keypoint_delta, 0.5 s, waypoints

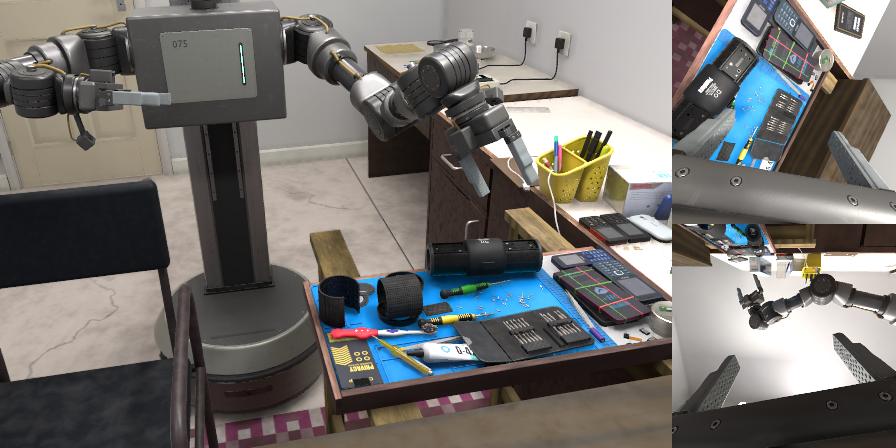R -323 277 1042, 99 11 9, -12 25 96, 110. L 268 398 910, 45 84 -31, 42 -51 -75, 110. Camera 611, -1 46 89, 100 3 0

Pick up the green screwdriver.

R500500500 L465553483426567511458495557
